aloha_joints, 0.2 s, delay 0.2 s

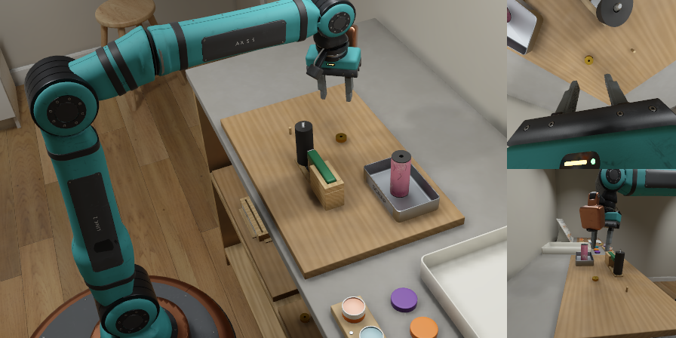R joints 13 -3 96 6 81 -51, 639 -113 164, 12 7 -99, -60 80 -1, 47. Camera -154 -1069 1033, 38 65 -65, 81 -57 -10
[0.230, -0.052, 1.684, 0.098, 1.411, -0.882, 0.43]

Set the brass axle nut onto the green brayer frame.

[0.190, 0.012, 1.766, 0.000, 1.362, -1.202, 0.43]
